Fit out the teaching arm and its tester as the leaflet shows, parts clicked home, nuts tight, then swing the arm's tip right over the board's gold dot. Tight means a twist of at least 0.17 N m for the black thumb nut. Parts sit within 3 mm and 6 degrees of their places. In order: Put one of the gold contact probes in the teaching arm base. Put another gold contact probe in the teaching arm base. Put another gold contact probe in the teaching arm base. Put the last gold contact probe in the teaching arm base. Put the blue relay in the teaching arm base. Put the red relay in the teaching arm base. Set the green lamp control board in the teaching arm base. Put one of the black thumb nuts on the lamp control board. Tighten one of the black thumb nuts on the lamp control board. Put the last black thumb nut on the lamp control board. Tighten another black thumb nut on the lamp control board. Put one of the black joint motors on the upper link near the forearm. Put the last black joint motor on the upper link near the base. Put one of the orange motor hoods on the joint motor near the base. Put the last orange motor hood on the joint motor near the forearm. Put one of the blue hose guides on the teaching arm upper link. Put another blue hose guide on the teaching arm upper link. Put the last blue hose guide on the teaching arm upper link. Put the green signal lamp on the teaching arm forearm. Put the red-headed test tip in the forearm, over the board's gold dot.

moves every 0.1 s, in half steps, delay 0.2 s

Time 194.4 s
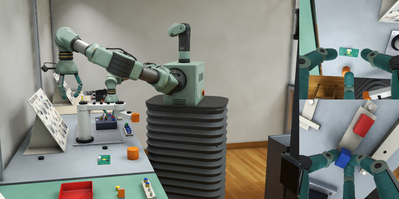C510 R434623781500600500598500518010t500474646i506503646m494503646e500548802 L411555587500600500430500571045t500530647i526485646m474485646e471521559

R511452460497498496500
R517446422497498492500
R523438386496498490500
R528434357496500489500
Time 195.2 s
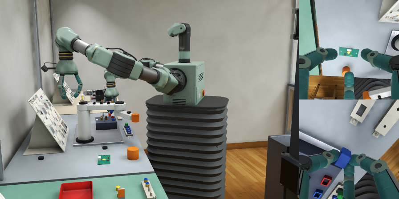C510 R438608759505600498598495518010t500474646i506503646m494503646e495539797 L411555587500600500430500571045t500530647i526485646m474485646e471521559

R532486355496500489500
R526508390
R519522430497500494500
R510524466
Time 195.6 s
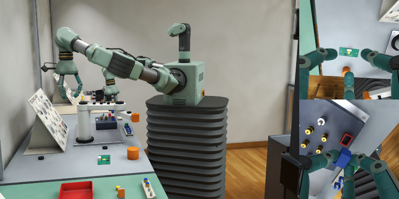C510 R443602733512599496598489518010t500474646i506503646m494503646e486537786 L411555587500600500430500571045t500530647i526485646m474485646e471521559

hold
R504504497498500500500
hold
hold
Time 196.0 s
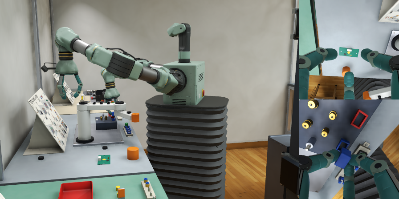C510 R445605724515599495597486519010t500474646i506503646m494503646e482540781 L411555587500600500430500571045t500530647i526485646m474485646e471521559

R500500502500498498500
R497502505500496498500
R497506505
R499506504500498498500
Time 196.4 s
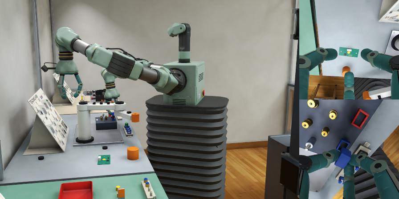C510 R445605724515599495597487519010t500474646i506503646m494503646e482540781 L411555587500600500430500571045t500530647i526485646m474485646e471521559

R503506504
R502506502
R502506502
hold
